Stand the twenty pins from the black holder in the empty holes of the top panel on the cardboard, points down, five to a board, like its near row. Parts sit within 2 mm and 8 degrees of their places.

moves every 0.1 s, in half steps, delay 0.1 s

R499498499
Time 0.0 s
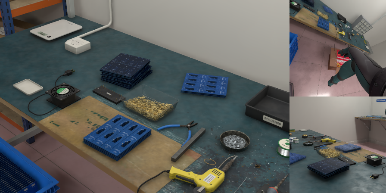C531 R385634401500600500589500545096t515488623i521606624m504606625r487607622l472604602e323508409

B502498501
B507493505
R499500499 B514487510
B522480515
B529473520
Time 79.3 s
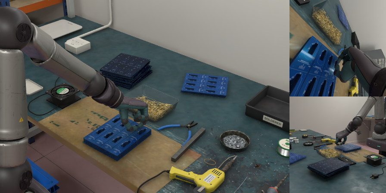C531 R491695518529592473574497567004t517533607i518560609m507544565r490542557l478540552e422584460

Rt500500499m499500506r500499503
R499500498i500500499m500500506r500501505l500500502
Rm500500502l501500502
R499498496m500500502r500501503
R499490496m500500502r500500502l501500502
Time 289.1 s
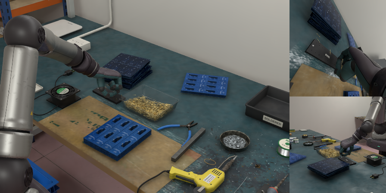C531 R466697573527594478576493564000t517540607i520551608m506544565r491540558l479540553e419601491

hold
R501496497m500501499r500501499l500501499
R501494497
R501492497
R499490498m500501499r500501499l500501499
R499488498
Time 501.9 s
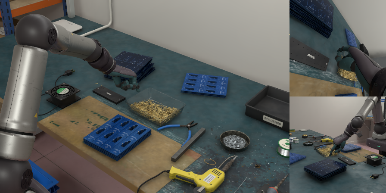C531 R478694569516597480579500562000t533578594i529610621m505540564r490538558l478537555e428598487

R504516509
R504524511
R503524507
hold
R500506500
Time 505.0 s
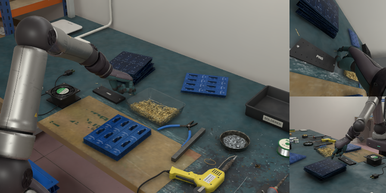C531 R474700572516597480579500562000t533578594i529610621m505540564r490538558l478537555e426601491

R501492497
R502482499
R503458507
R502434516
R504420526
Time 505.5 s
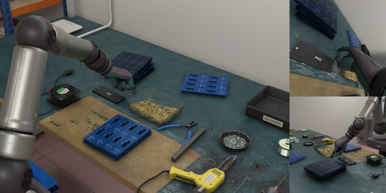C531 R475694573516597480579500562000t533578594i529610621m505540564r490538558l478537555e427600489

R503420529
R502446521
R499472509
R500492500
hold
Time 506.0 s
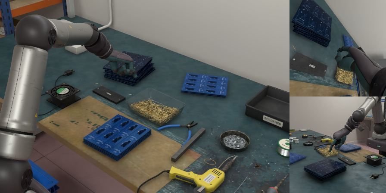C531 R475684578516597480578500562000t533578594i529610621m505540564r490538558l478537555e427599488

hold
Rt499498502i499500500
Rt499485515i496499501m500500501r500500501
Rt493456530i492497502m501501505r500500502l500500501
Rt488430528i489496502m501501506r500501505l500501502
Rt487435516i491496502m501502508l501501503
Rt488452501m500503506l501500502
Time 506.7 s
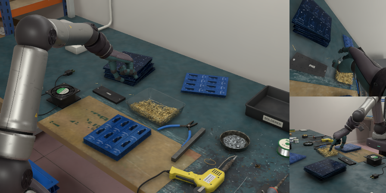C531 R475684578516597480578500562034t525525626i519607623m506541569r490538562l478538556e427599488

Rt493474496r500500502l501500502
Ri499500500r500501502
hold
R502498499500498500500t499513501i499489502r500501502l500501501
R504498500501494502500t500515500r500501501
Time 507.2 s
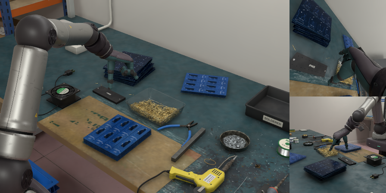C531 R475684578516597480578500562071t515489623i515605624m506544574r490539565l479538559e427599488

R507498502504486505500t500513498i500487501
R510500505506480510500t500509492i500490493
R514500508509472513500t500511486i500490490
R517502511511466517500t500510485i501489483
R519502510514460518500t501511490i501490488
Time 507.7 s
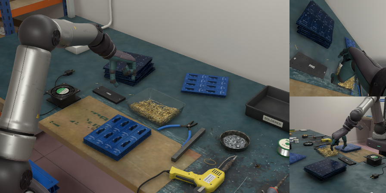C531 R477684580512598486567503574034t516514611i515581615m506544574r490540566l479539559e433598485

R520504512514460520500t502511495i502490493
R520506512514458520500t501509498i501490498
R520508512514458520500t501510499i502488499e595526470
R520508512514458520500i501488500e603536467
R520508512514460520500i501493500e604546471
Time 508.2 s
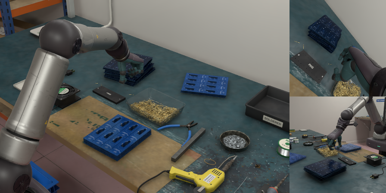C531 R480686583501600496543503590013t517527606i518566608m506544574r490540566l479539559e451602478

R516510509512464519500t500505500i500495500e597550473
R513512506510468515500t500505500i500497500
R509510501509474512500t500497499i501497499
R504506500507482508500t501502497i502492496m500500498r500500498l500501498
R501504497505488507500t500502500i500499500m500499500r500500501l501500500
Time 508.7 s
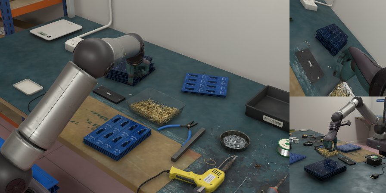C531 R483688585489599503520499598004t517532606i519558607m506544574r490540566l479539559e468611473

R499502498t500502501m500500501r500500501l500500501
Rt500501501i499503502m500500501r500500501
Rt500503498i500496498m500500499r500500499l500500499
Rt500501500i500501500m500500499r500500499l501500500
Rm500500501r500500501
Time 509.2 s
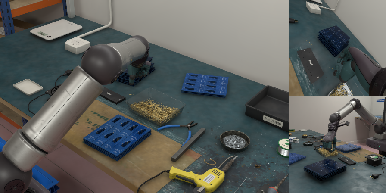C531 R483689585486599504516498599000t518536605i519556607m506543574r490540566l478539559e470612473

Rm500500501r500500501
Rt500500501
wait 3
R499512498
R499528498
R499550498
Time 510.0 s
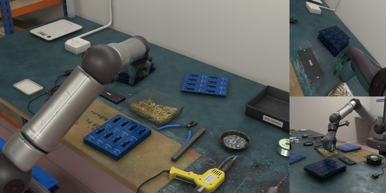C531 R483690585487599504516498599000t518536607i519558607m506543574r490540566l479539560e470613473

R499562498
R499558498
R499542498
R499522498
hold
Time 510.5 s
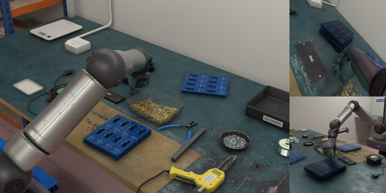C531 R483702585486599504516499599000t518536607i519558607m506543574r490540566l479539560e472617475

hold
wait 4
R501502497
R501508497
R501510497
R499508498
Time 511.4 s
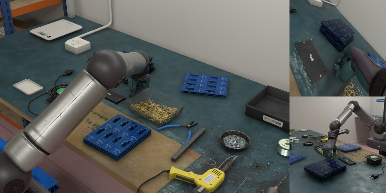C531 R483703585486599504516499599000t518536607i519558607m506543574r490540566l479539560e472618476

hold
hold
hold
hold
hold
R499500498
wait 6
R499500498
hold
R499502498
hold
hold
Rt499500500
hold
hold
Rt500504501i500496501
hold
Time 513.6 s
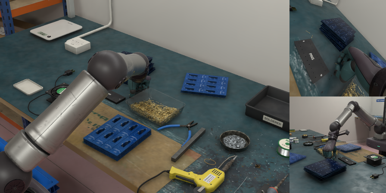C531 R483704585486599504516498599000t517536606i519558607m506543574r490540566l479539560e472618476

Ri500495500
Rt500503500i501495499
Rt500503500
Rt500503500
Rt500501499i500498499
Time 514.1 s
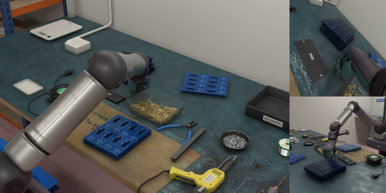C531 R483704585487599504516498599000t517540606i519553608m506543574r490540566l479539560e472618476

Rt501507496i501492496m500500498r500500497l500500498
Rt502512492i503487492m500500497l500500497
Rt502514491i503486491m500500497r500500497
Rt502512493i503489493m500500497r500500497l501500497
Rt502509495i502492495m500500497r500500497
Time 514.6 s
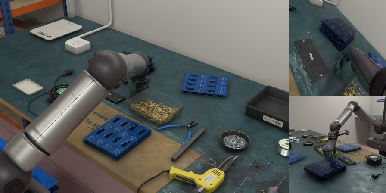C531 R483704585487599504516498599000t518541606i519551607m506543571r490540563l479539557e472618476

Rt501506497i501495497m500500497r500500497l500500498
Rt501503498i501497498r500501498l500501499
Rr500501500
Rm500500501l500500501
R499500498i500497499r500500502
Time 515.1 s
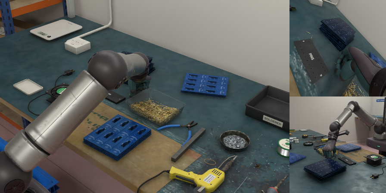C531 R483704585487599504516498599000t518541606i520551607m507543568r490541560l479540555e472618476

hold
Rm500500501l500500501
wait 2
R501496497
R501492497
R499484498
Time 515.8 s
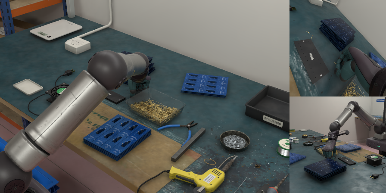C531 R483704585486599504516499599000t518540606i519551607m507543569r491540562l478540556e472618476

R499480498
R499482498r499501499
Rm500501499l501500499
hold
Rr500500499
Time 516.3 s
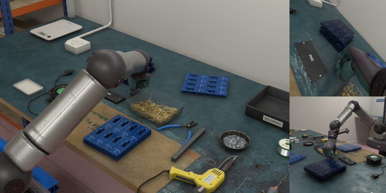C531 R483701585486599504516498599000t518540606i519551607m507544569r490541561l479540556e472617475

Rm500500499
Rl500501499
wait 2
R497490497499496485500
R492482495496494474500
R481476490495490464500
R477478485494490462500
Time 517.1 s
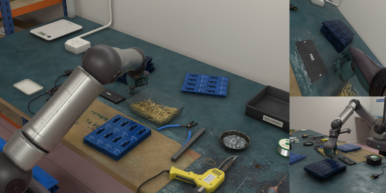C531 R482699585499600502513498599000t518540606i519550607m507544568r490541560l479541555e466612476

R471482479495490459500
R467484476495490459500
R464488473498490460500
R464490473498490460500
R464496473498492460500
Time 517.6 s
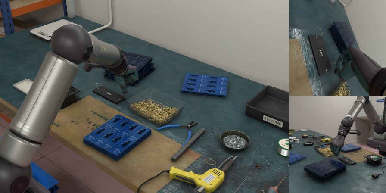C531 R476696579531595500504499600000t518540606i519550607m507544568r490541560l479541555e447599478

R464498473498490460500
R467502476498490460500
R472504478498490462500e362492532
R479508484500492466500e356508538
R484512487499494470500
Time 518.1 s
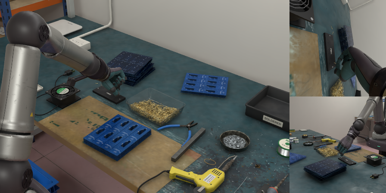C531 R470697575554584501497500600000t518540606i519550607m507544568r490541560l479541555e418595484

R490510491501494474500
R493500494501496480500
hold
hold
hold
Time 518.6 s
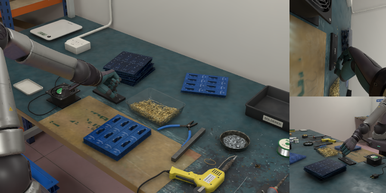C531 R469697575564576503495500600000t518540606i519550607m507544568r490541560l479541555e396602491

hold
hold
R499498498
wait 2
R499500498
R499502498
hold
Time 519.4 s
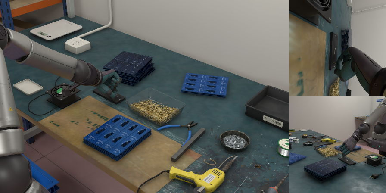C531 R469698575564576503495500600000t518540606i519550607m507544568r490541560l479541555e395602491

hold
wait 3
R501500497
hold
hold
hold
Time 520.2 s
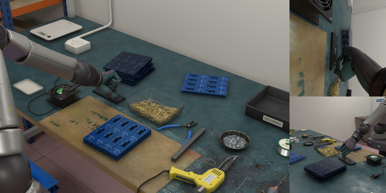C531 R469698575564576503495500600000t518540606i519550607m507544568r490541560l479541555e395603492

hold
hold
hold
R499500498
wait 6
R501500497
hold
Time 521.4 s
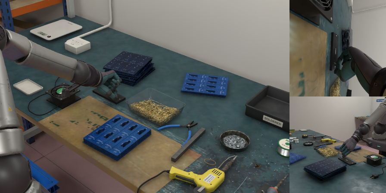C531 R469698575564576503495500600000t518540606i519550607m507544568r490541560l479541555e395603492

hold
hold
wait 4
R499500498
hold
hold
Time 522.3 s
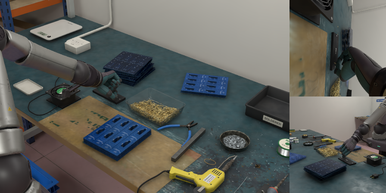C531 R469698575564576503495500600000t518540606i519550607m507544568r490541560l479541555e394604492

hold
hold
hold
R499496498m500500501
R499494498499500498500r500500501l500499501
R499494496496498489500
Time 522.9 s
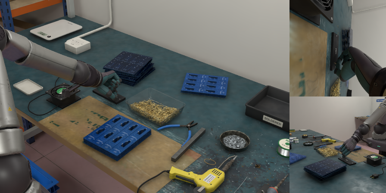C531 R469698575564576503495500600000t518540606i519550607m507544568r490541561l478540555e395603492

R499496496493498477500
R495498498490498468500r500500499l501500500
R493498498488496464500
R493498498488496464500m500500499
R495498498488494464500l500501499
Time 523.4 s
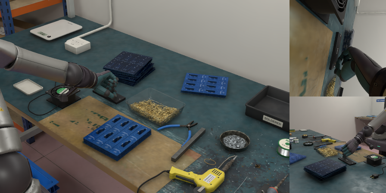C531 R469698574579561500493509599000t518540606i519550607m507544568r490541561l479540555e379613495

R495498498490494463500
R495498498491494465500
R495498498493496475500
R497498499
hold
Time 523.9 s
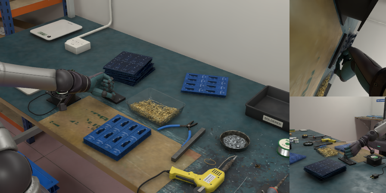C531 R468697574590543499493517598000t518540606i519550607m507544568r490541560l478541554e364629497

hold
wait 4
R501500497
hold
hold
hold
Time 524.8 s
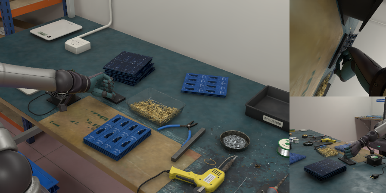C531 R468697574591542499493518598000t518540606i519550607m507544568r490541560l478541554e364629497

hold
hold
R499500498
hold
hold
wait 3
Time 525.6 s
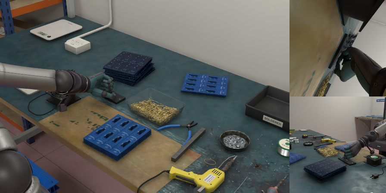C531 R468697575591542499493517598000t518540606i519550607m507544568r490541560l478541554e364629497

hold
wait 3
R501498497
hold
hold
hold
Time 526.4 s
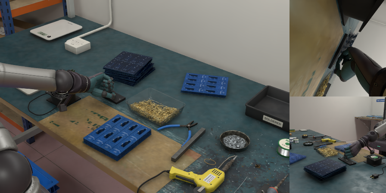C531 R468697575590543499493518598000t518540606i519550607m507544568r490541560l478541554e364629497

R501496497
hold
Rt500504498
hold
hold
hold
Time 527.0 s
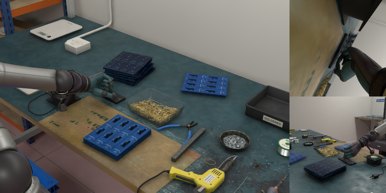C531 R468697574591542499493518598000t518540606i519551607m507544568r490541560l478541554e365629497

hold
R502498499
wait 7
R499500496
hold
hold
hold
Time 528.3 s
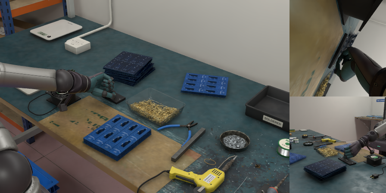C531 R468697575591542499493518598000t518540606i519551607m507544568r490541560l478541554e364629497

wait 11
R501500497
hold
hold
hold
hold
hold
hold
hold
hold
R499500498
hold
hold
